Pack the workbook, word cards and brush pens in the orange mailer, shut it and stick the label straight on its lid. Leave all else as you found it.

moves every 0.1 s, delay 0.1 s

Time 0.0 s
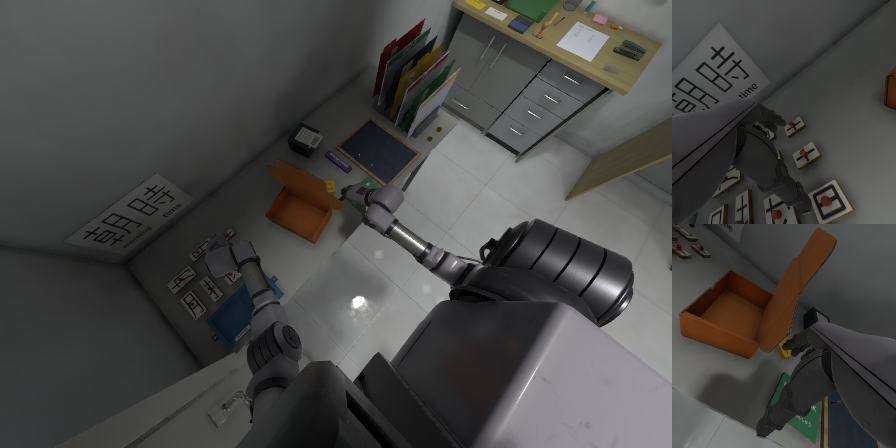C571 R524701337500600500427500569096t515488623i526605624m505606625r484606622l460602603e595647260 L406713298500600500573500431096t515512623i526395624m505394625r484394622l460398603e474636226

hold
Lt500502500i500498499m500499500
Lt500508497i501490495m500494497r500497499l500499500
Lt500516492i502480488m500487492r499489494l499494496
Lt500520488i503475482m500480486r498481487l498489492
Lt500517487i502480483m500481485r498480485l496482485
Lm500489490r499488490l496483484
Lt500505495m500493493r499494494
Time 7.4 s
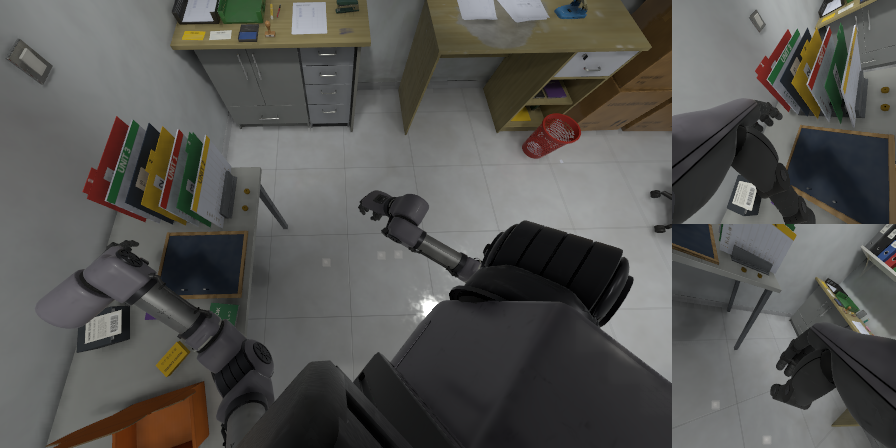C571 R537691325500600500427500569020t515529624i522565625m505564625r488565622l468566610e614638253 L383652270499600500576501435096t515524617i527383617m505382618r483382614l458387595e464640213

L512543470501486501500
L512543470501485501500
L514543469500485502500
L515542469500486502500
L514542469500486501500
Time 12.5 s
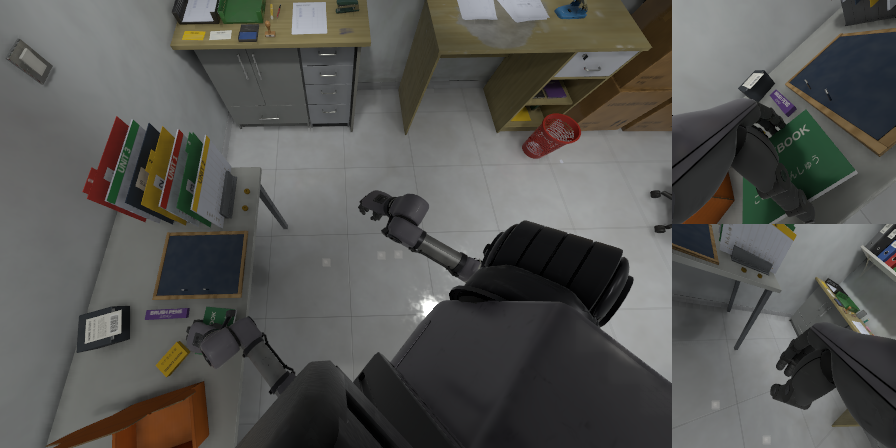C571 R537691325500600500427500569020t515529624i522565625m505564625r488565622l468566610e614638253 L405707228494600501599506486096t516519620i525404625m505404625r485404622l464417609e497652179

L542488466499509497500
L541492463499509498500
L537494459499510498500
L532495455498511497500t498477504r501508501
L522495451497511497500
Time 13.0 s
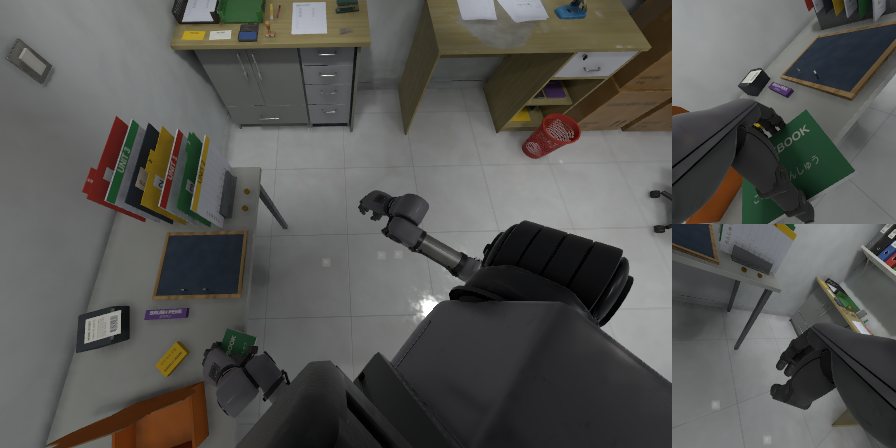C571 R537691325500600500427500569020t515529624i522565625m505564625r488565622l468566610e614638254 L426701209498600500595502470096t515519620i525404625m505404625r485404622l464417609e516646159

L513496447496512498500t497478504
L502496446496514498500
L491495447495515497500
L479494451494515496500t497479504i498528499r501507501
L470493456494515496500
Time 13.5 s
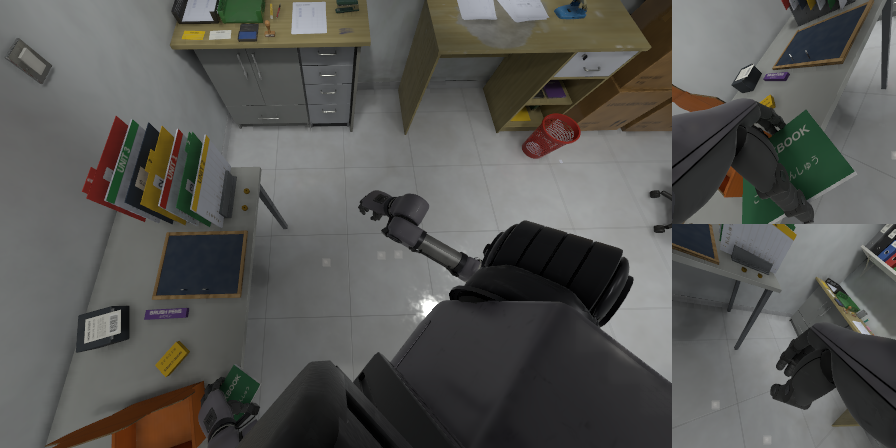C571 R537691325500600500427500569020t515529624i522565625m505564625r488565622l468566610e614638254 L429699182501600492586495448096t515519620i525404625m505404625r485404622l464417609e507628121

L461493463493516496500
L453494469493517495500
L449494479495516496500
L446495483497515496500
L449497485499513497500t499480504i498529499
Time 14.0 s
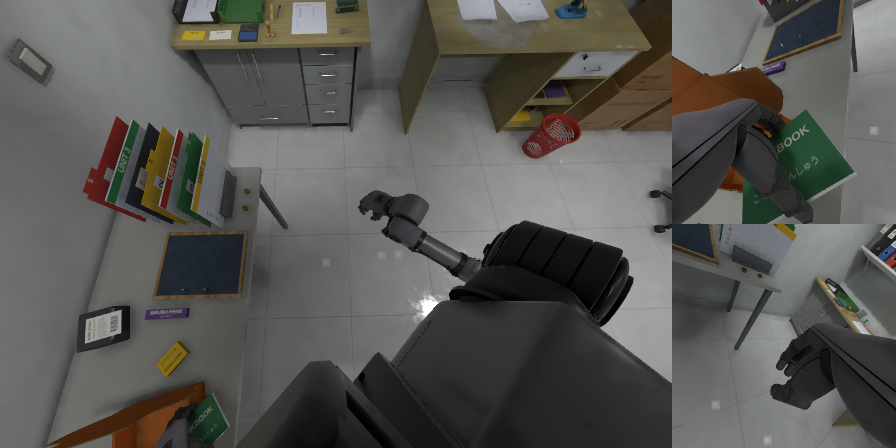C571 R537691325500600500427500569020t515529624i522565625m505564625r488565622l468566610e614638254 L408696166506598482567483428096t514519620i525404625m505404625r485404622l464417609e462597103

L453498486501512498500
L460499488503512499500
L465498490505512500500
L469498491506511501500
L472497493508512502500
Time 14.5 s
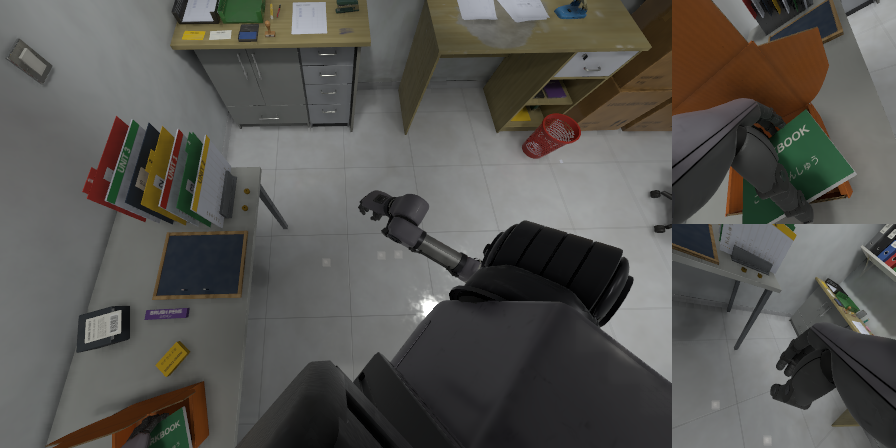C571 R537691325500600500427500569020t515529624i522565625m505564625r488565622l468566610e614638253 L384695159504599486548486413096t514519620i525404625m505404625r485404622l464417609e442589110

L475496496510513502500
L478496500512513503500
L482498503512511503500
L489503503510508502500
L496510502505504501500
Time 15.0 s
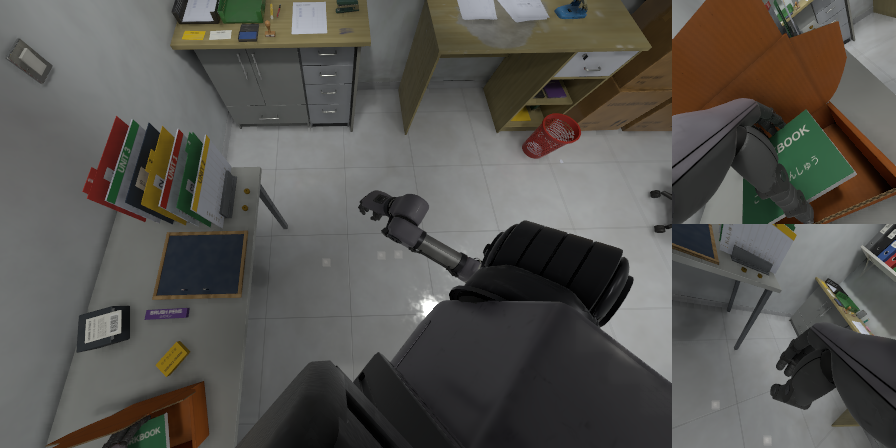C571 R537691325500600500427500569020t515529624i522565625m505564625r488565622l468566610e614638253 L374694159499600504531504405096t514519620i525404625m505404625r485404622l464417609e440596115

L500511501
hold
Lt500479504m500514500r501506500
hold
hold
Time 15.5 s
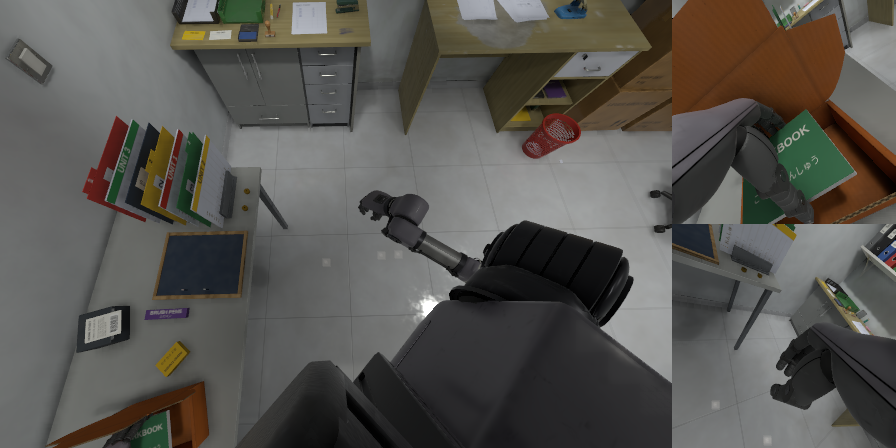C571 R537691325500600500427500569020t515529624i522565625m505564625r488565622l468566610e614638253 L373697160498600506529507405096t515519620i525404625m505404625r485404622l464417609e442603117

hold
hold
L499499499
hold
L499500499
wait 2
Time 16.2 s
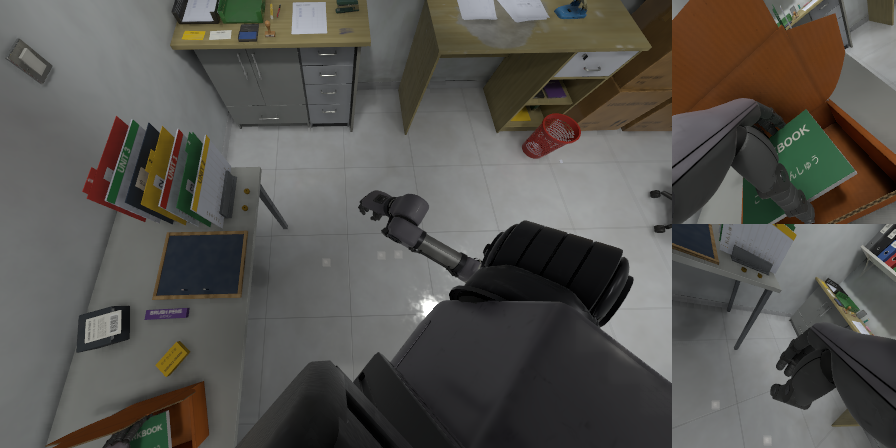C571 R537691325500600500427500569020t515529624i522565625m505564625r488565622l468566610e614638253 L373697159498600506529506405096t515519620i525404625m505404625r485404622l464417609e442603117

L501513499
L501526499
L502535501
L500536501500500501500
L500535500
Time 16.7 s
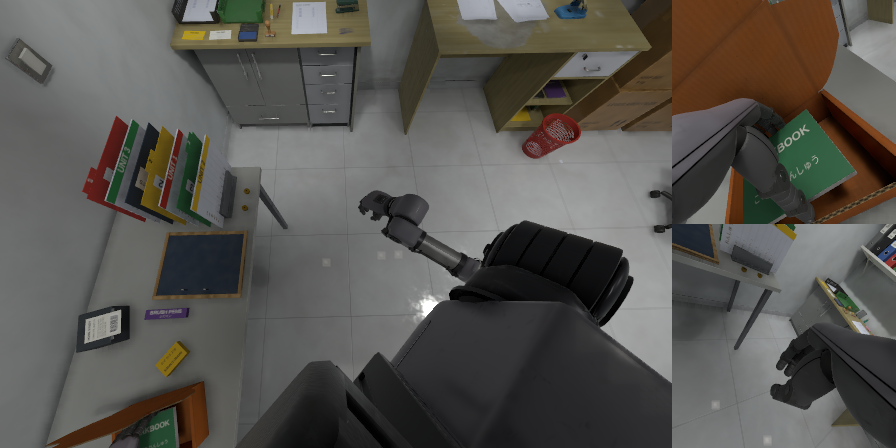C571 R537691325500600500427500569020t515529624i522565625m505564625r488565622l468566610e614638253 L374706159499600507529507405096t515519620i525404625m505404626r485404622l464417609e444613123

L500533499
L500527500t498478504r501506501
L500519501500500500500t498485504i498522501m500510500r501505501
L499510500t499495502i499507501m500504500r500502500
Lt500501500i500499500m500499500r500500499
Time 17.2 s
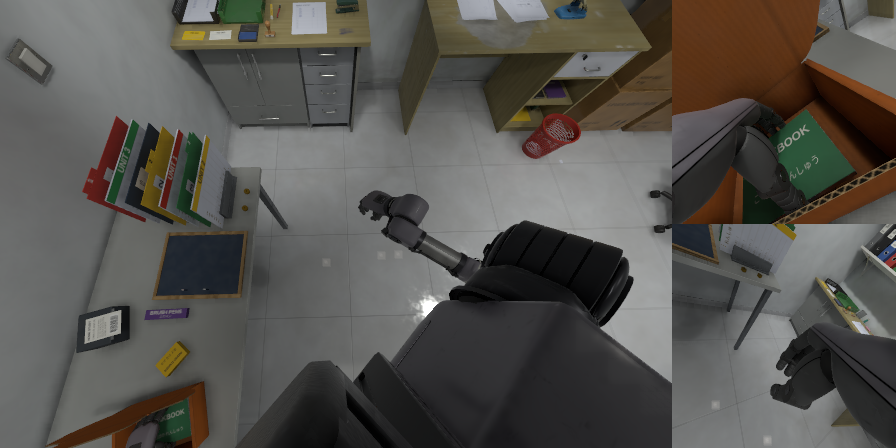C571 R537691325500600500427500569020t515529624i522565625m505564625r488565622l468566610e614638253 L374721159498600507529507405096t515519620i525404625m505404626r485404622l464417609e441624139

Lr500499500l500499500
Lt499498500r500498500l500498500
Lt499500499i500499500m500498500r500498500
Lt499503498i500497500m500497501r500497500l499497500
Lt500504497i501492500m500491501r499493500l499496500
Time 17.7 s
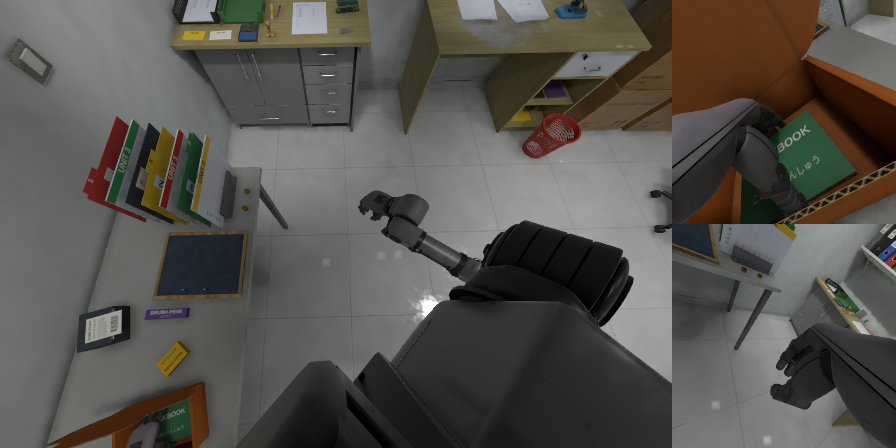C571 R537691325500600500427500569020t515529624i522565625m505564625r488565622l468566610e614638253 L373722159498600507529507405096t515522618i525402625m505402625r485402622l464415609e440625140

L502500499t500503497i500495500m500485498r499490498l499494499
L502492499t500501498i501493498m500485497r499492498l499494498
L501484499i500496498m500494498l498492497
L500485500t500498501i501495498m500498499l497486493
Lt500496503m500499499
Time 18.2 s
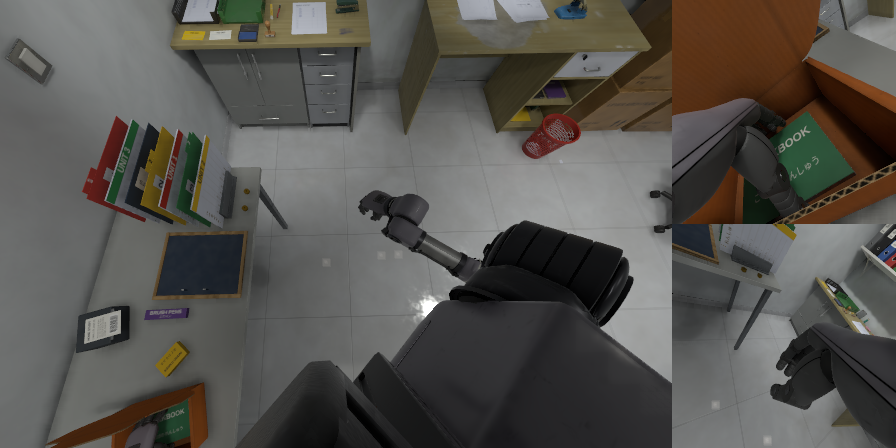C571 R537691325500600500427500569020t515529624i522565625m505564625r488565622l468566610e614638254 L374719159498600507529507405096t515520618i526394624m505391625r484391620l462406607e442623135

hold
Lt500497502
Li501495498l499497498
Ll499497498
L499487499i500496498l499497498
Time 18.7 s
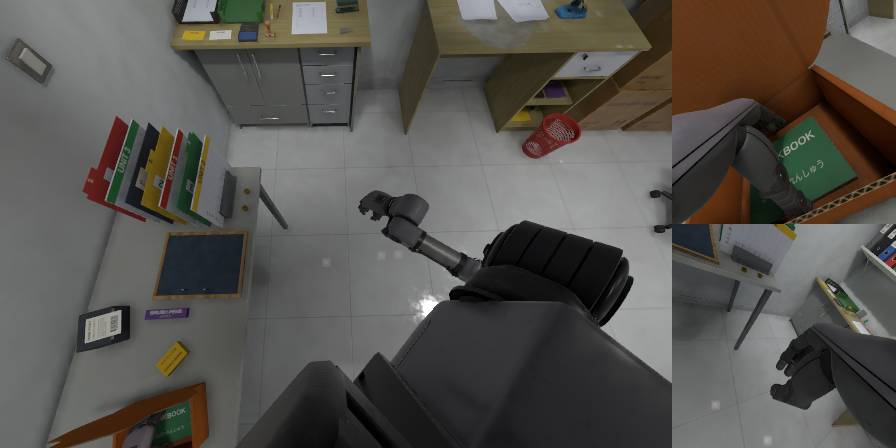C571 R537691325500600500427500569020t515529624i522565625m505564625r488565622l468566610e614638253 L374717159498600507529507405096t516516621i526393624m505391624r484391620l460396602e443622133

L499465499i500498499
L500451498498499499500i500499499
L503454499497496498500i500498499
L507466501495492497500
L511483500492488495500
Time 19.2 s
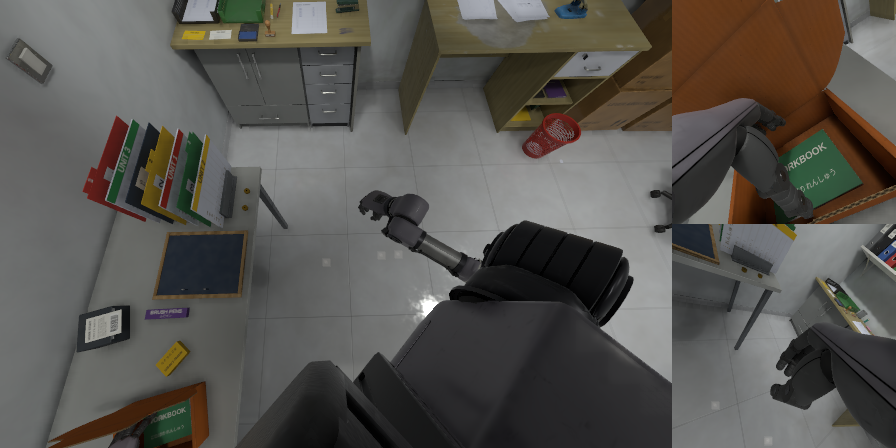C571 R537691325500600500427500569020t515529624i522565625m505564625r488565622l468566610e614638254 L374699159499600503533503406096t516516621i526395624m505390624r484391620l460395601e443602116

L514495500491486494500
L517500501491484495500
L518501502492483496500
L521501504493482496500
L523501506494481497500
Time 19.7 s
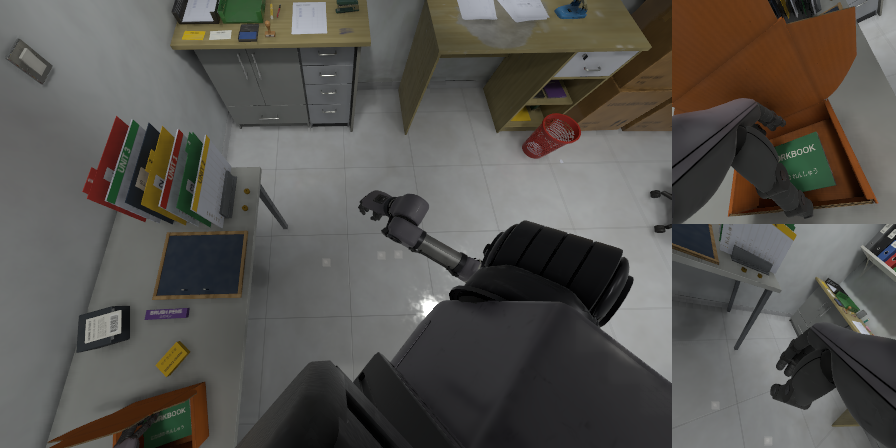C571 R537691325500600500427500569020t515529624i522565625m505564625r488565622l468566610e614638253 L383697158509599489556485418096t516516621i526395624m505390624r484391620l460395601e446594110

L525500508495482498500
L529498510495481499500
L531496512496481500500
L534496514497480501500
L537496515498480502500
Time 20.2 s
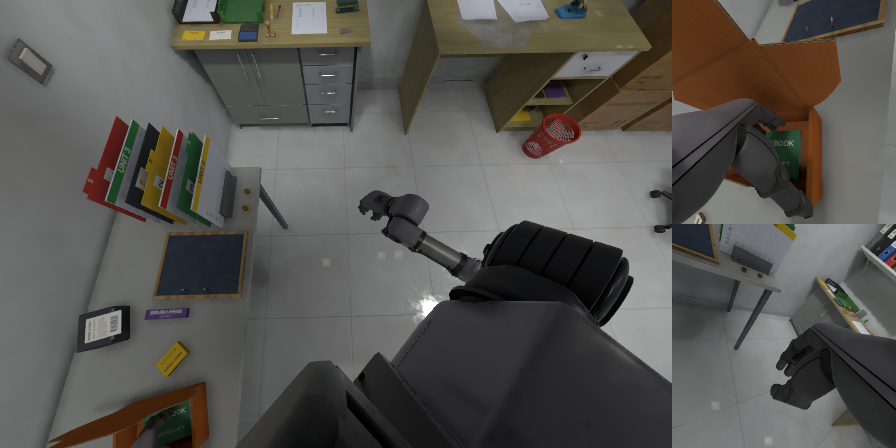C571 R537691325500600500427500569020t515529624i522565625m505564625r488565622l468566610e614638253 L397696163516597484579478442096t516516621i526395624m505390624r484391620l460395601e454597106

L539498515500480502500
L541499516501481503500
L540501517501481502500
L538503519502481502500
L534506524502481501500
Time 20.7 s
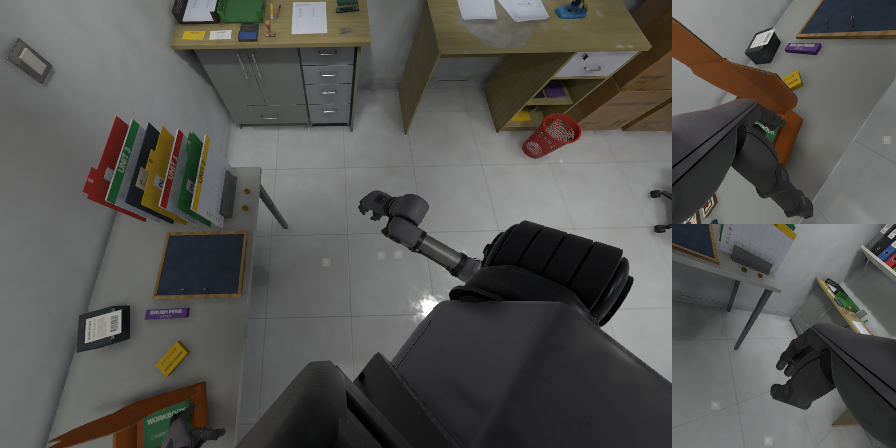C571 R537691325500600500427500569020t515529624i522565625m505564625r488565622l468566610e614638253 L416695171517598489594481470096t516516621i526395624m505390624r484391620l460395601e476612107

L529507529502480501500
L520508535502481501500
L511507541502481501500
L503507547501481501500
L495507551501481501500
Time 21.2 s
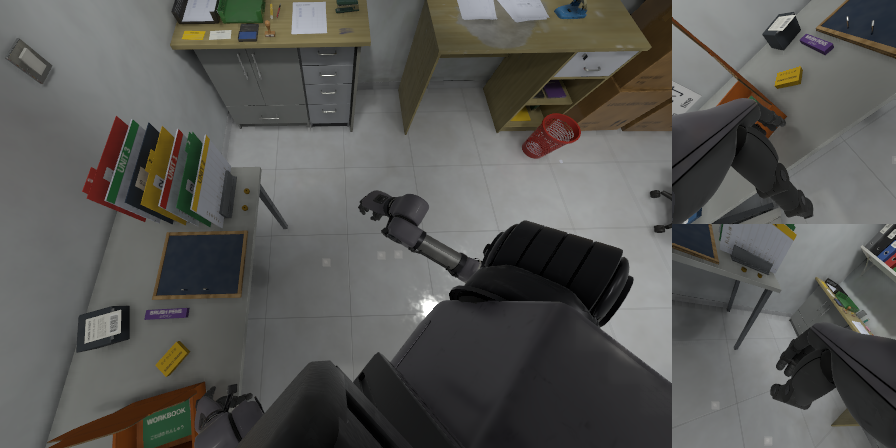C571 R537691325500600500427500569020t515529624i522565625m505564625r488565622l468566610e614638253 L428698186516599499599484503096t516516621i526395624m505390624r484391620l460395601e508639135

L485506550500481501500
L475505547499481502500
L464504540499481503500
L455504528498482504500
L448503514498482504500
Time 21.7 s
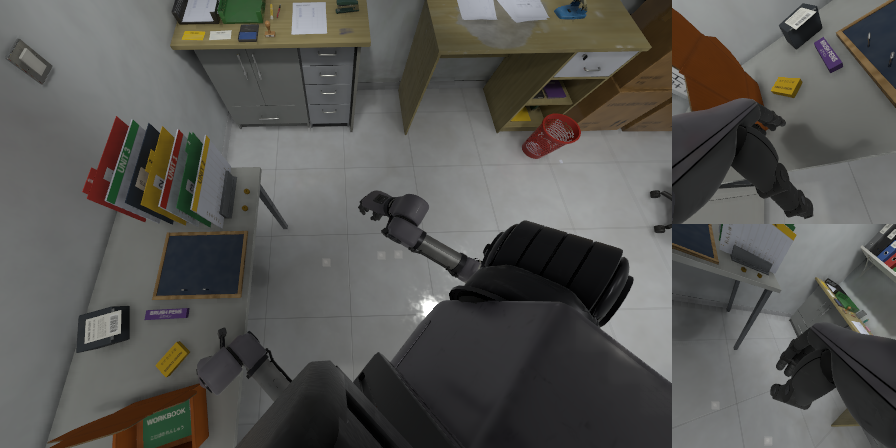C571 R537691325500600500427500569020t515529624i522565625m505564625r488565622l468566610e614638253 L419701211513599504592487537096t516516621i526395624m505390624r484391620l460395601e504651173

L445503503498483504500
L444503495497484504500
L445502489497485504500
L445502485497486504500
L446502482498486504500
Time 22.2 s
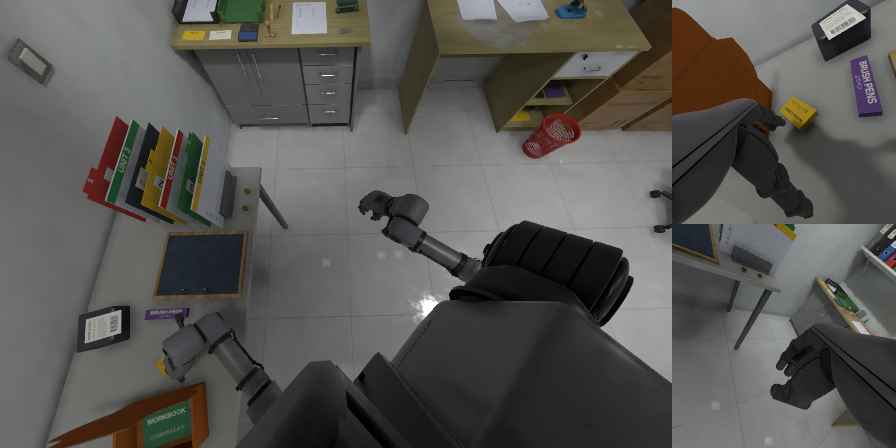C571 R537691325500600500427500569020t515529624i522565625m505564625r488565622l468566610e614638253 L391703213505600502578495563096t516516621i526394624m505390624r484391620l460395601e477651183

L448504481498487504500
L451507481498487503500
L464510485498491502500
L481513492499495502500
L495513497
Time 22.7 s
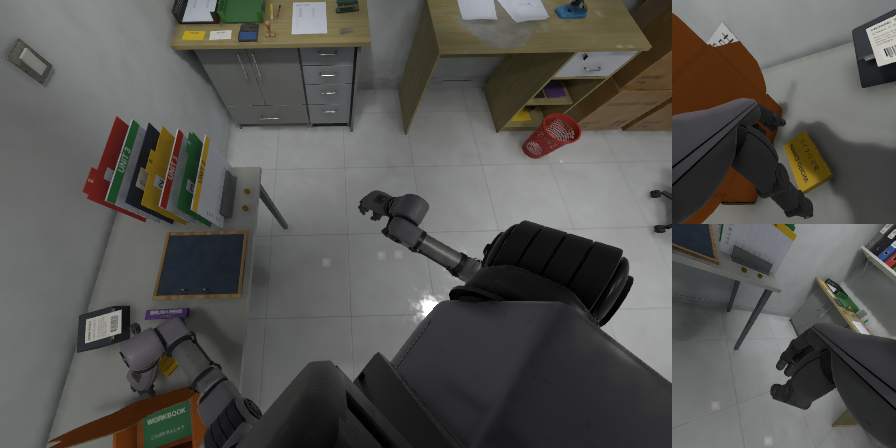C571 R537691325500600500427500569020t515529624i522565625m505564625r488565622l468566610e614638253 L364706203500600499561501579096t516516621i526394624m505390624r484391620l460395601e452643189

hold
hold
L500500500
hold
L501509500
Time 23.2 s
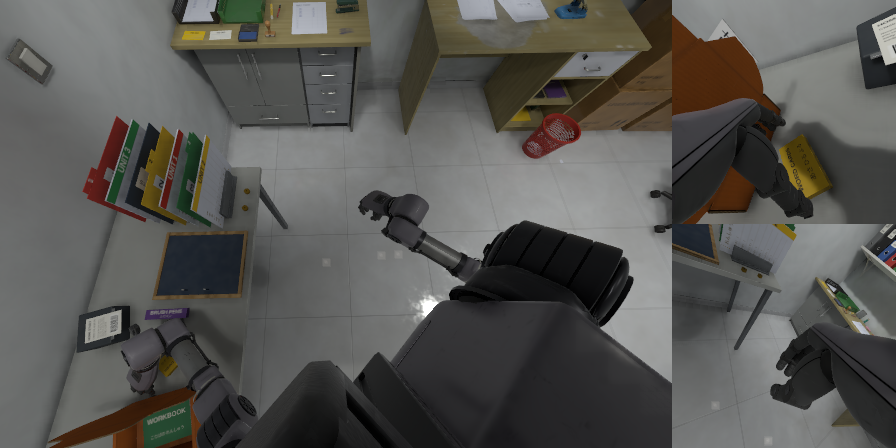C571 R537691325500600500427500569020t515529624i522565625m505564625r488565622l468566610e614638253 L364709203499600499561502580096t516516621i526394624m505390624r484391620l460395601e452642189

L501523500
L501530500
L501529500
L500519500
L500509500
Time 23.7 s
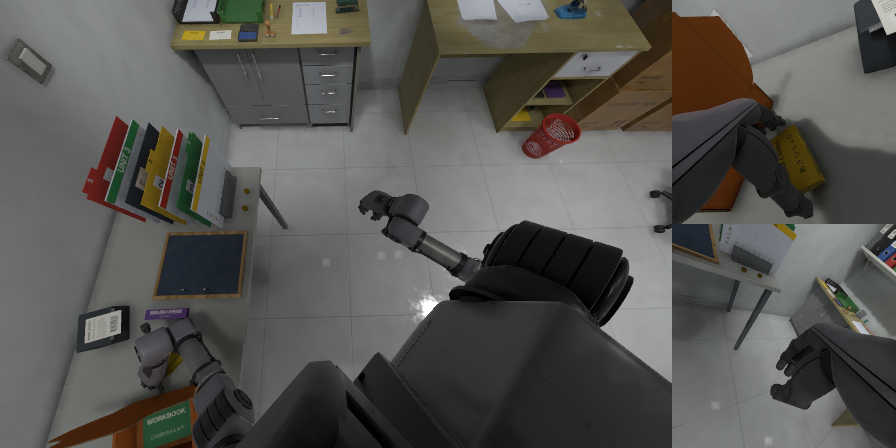C571 R537691325500600500427500569020t515529624i522565625m505564625r488565622l468566610e614638253 L364720203499600498561502579096t516516621i526394624m505390624r484391620l460395601e449640194

hold
hold
Lt499497502i500504502m500503502r500502502l501505503
Lt499494503i499508501m500507502r501506502l502508504
Lt500491503i499511501m500510501r501509501l502509505
Lt500489502i500505500m500511500r501510500l501504502
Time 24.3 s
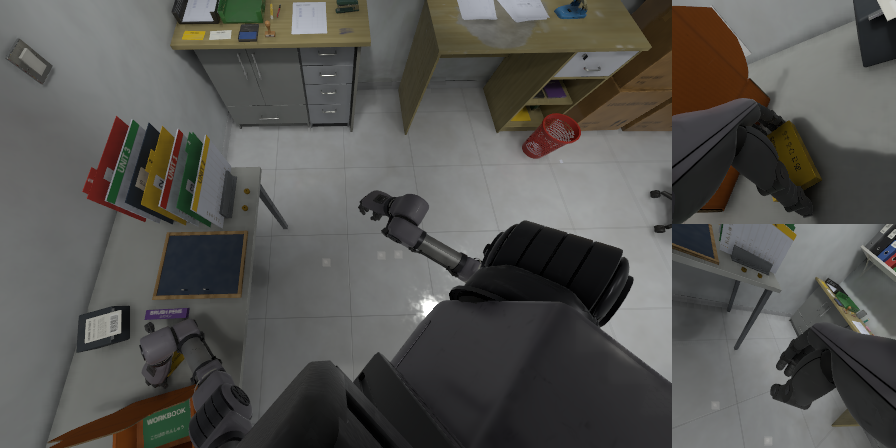C571 R537691325500600500427500569020t515529624i522565625m505564625r488565622l468566610e614638253 L364722203499600499561502579096t515514622i525399626m505393625r484393622l461400604e449640195

Lt500495501i500499500m500504500r501508500l500502501
Lt500497501i500505501m500498500
Lt500489503i499511502m500500501
Lt500480504i499514502m500503501
L500491500i499512501
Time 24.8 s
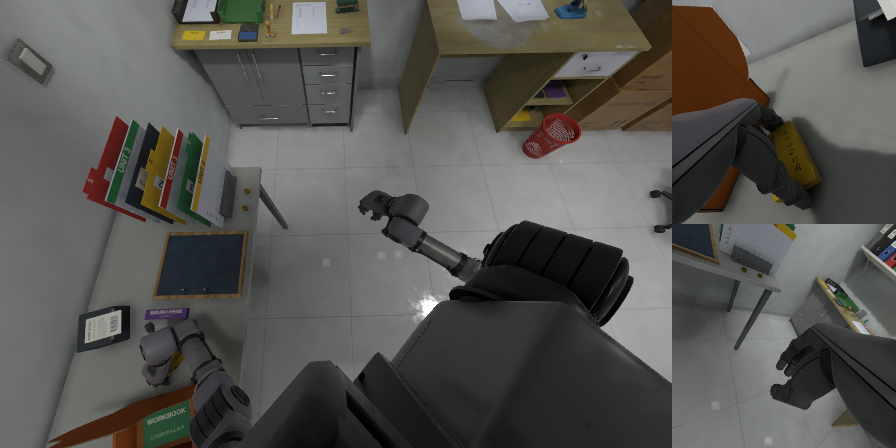C571 R537691325500600500427500569020t515529624i522565625m505564625r488565622l468566610e614638253 L364722203499600499561502579092t515509624i525403626m505400625r485403622l462406607e449640195

L500477500t501477504i499515501m500506500l501503501
L502463501500501500500i499516501
L507454504500502500500
L515453507499503500500m500505500
L523452510499505500500
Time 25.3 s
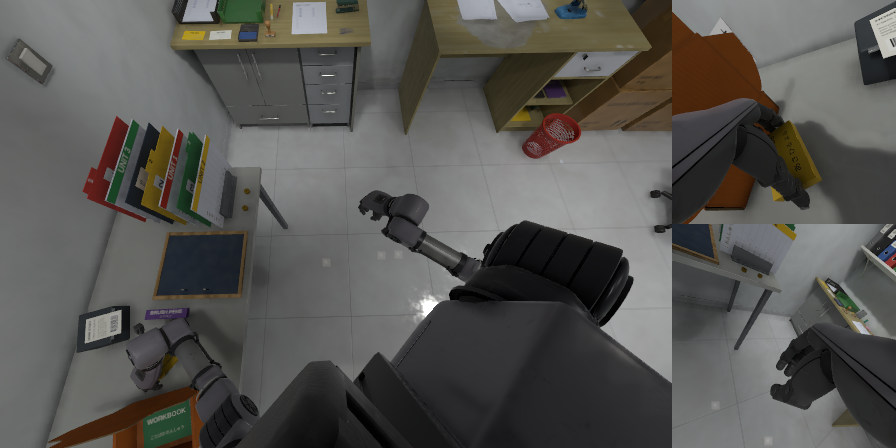C571 R537691325500600500427500569020t515529624i522565625m505564625r488565622l468566610e614638254 L366706204498600499562502578091t514508624i525403625m505402626r485402621l463409608e456645187

L529453512499506499500
L534455512499506499500
L536458511499507500500
L539458509499508500500t502478504r500504501
L541459503499508500500
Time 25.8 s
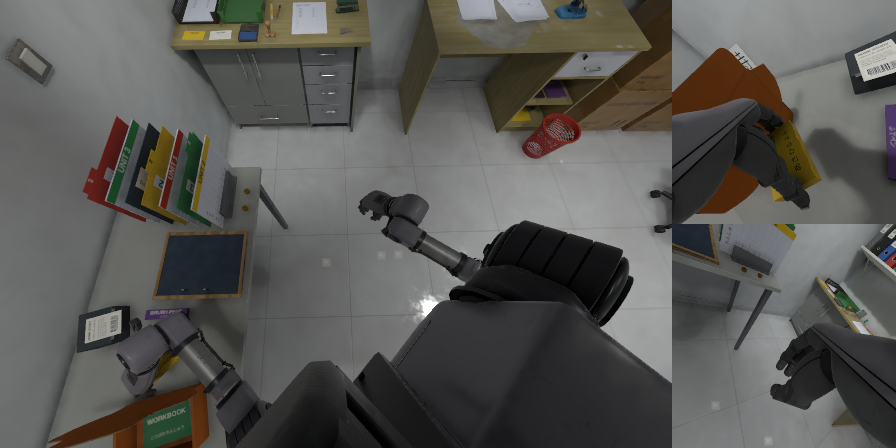C571 R537691325500600500427500569020t515529624i522565625m505564625r488565622l468566610e614638253 L380685209498600497569503572091t514508624i525403625m505402626r485402621l463409608e467649184

L541460497499508500500
L541464488499509500500
L539468478498510500500
L536475467498510500500
L532481458497510500500
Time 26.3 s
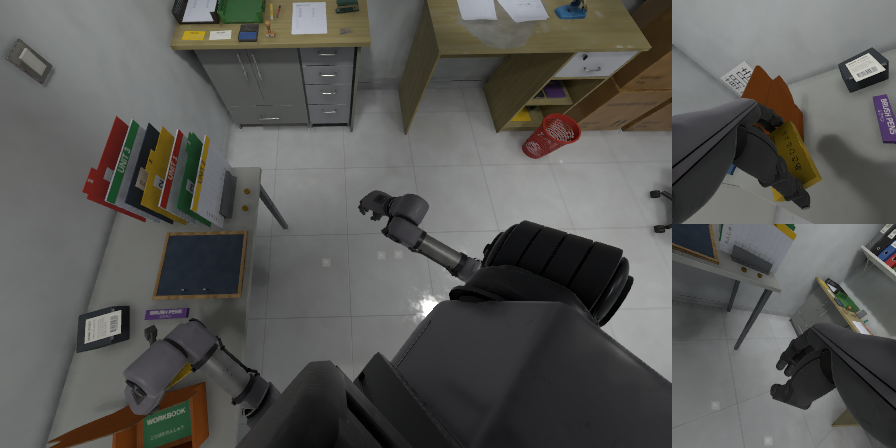C571 R537691325500600500427500569020t515529624i522565625m505564625r488565622l468566610e614638253 L401665205496600496579505560091t515508624i525403625m505402626r485402622l463409608e484652180

L524491452496510500500r500502500
L515498447495511501500
L502509449495513501500
L488520455496514500500
L475529466497514499500
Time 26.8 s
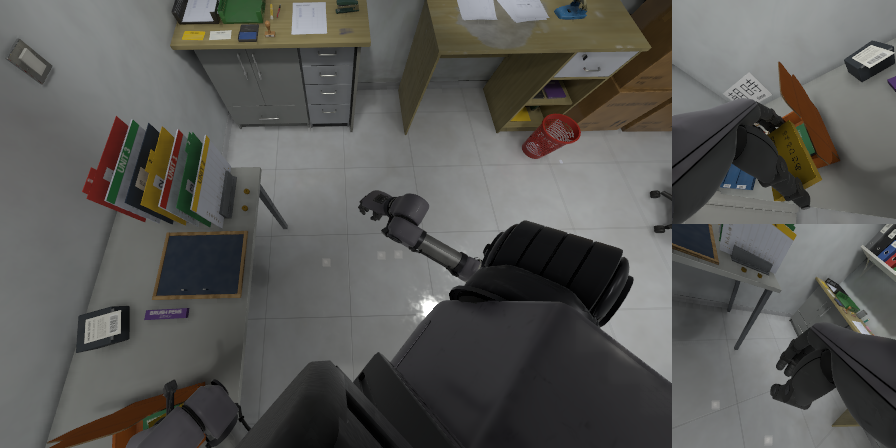C571 R537691325500600500427500569020t515529624i522565625m505564625r488565622l468566610e614638254 L411662181493599490590510543091t515508624i525403625m505402626r485402622l463409608e490643139

L466534475499514498500
L461536481501514498500
L458534483503513498500
L455533482504513497500
L452531481505512497500
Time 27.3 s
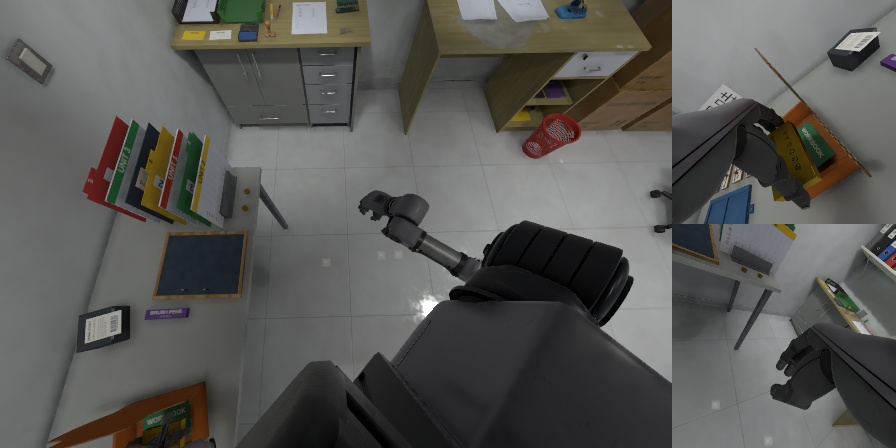C571 R537691325500600500427500569020t515529624i522565625m505564625r488565622l468566610e614638254 L395679167495599491598507519091t515508624i525403625m505402626r485402622l463409608e468614110

L453527482505511498500
L454526485505510499500
L463523489504507499500
L480520496t501479504i499516501r500503501
L494514500501501501500
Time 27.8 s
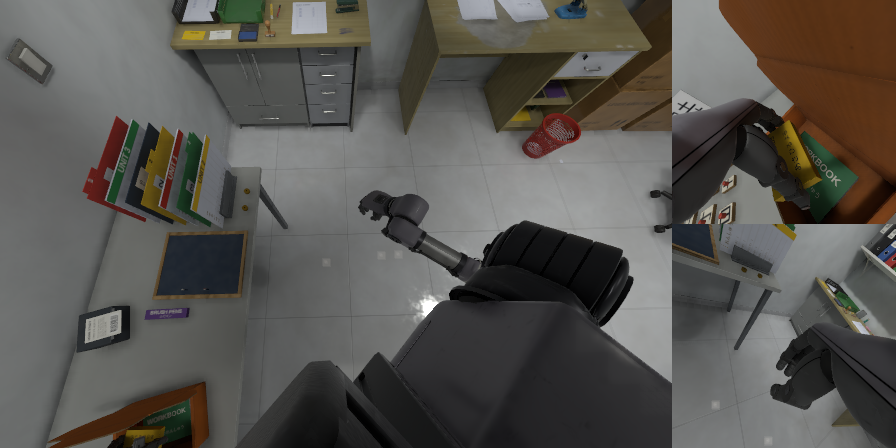C571 R537691325500600500427500569020t515529624i522565625m505564625r488565622l468566610e614638253 L372694159499600500600501501091t515508624i525403625m505402626r485402622l463409608e459616115

L500508501
hold
hold
hold
L500511500
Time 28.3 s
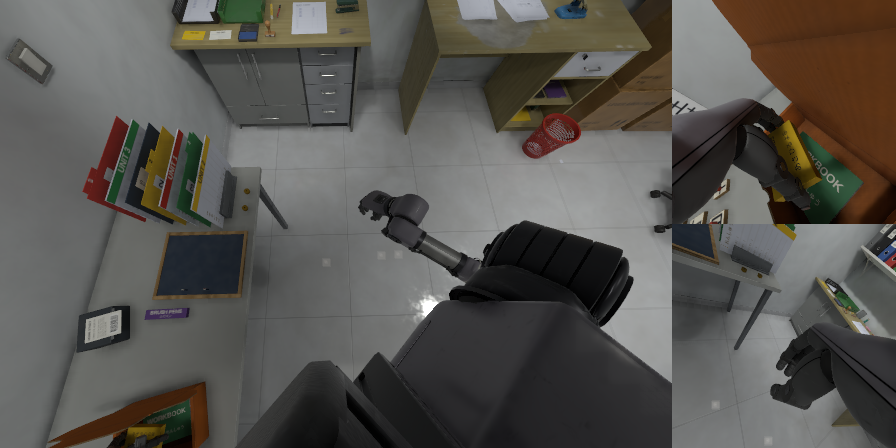C571 R537691325500600500427500569020t515529624i522565625m505564625r488565622l468566610e614638253 L371697159498600500600502500091t515508624i525403625m505402626r485402622l463409608e460618116

L500523500i499516501r500502500
L501530501
L500531501
L499529500
L500526500
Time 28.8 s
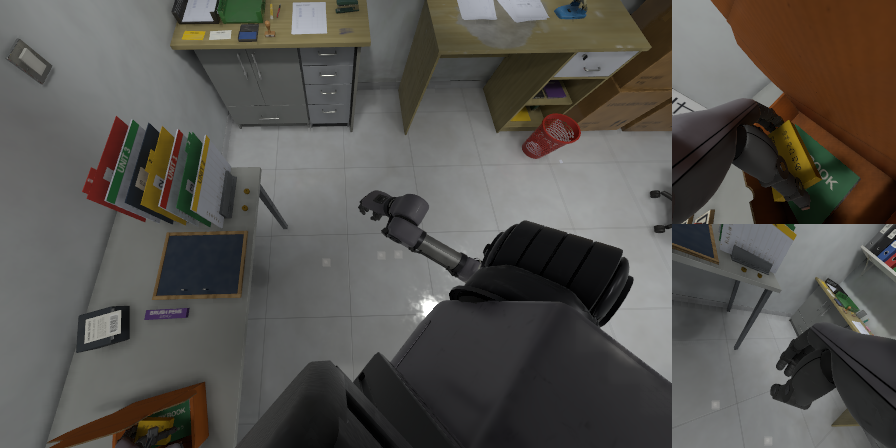C571 R537691325500600500427500569020t515529624i522565625m505564625r488565622l468566610e614638253 L371709159499600500600501500091t515508624i525403625m505402626r485402622l463409608e465630127

L500521499
L500515500t500485503i499512501m500504500r500502500
L500508500t500495502i500504501m500501500r500501500
Lt500501500i500499500m500499500r500499500
Ll500499500
